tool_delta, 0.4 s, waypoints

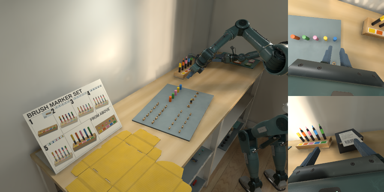R 613 687 1720, -87 18 45, 46 0 89, 110. L 315 659 1320, -38 87 33, 64 -1 77, 25. Base. Camera 795, 0 53 85, 100 0 0

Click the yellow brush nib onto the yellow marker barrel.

L389379507511500483500
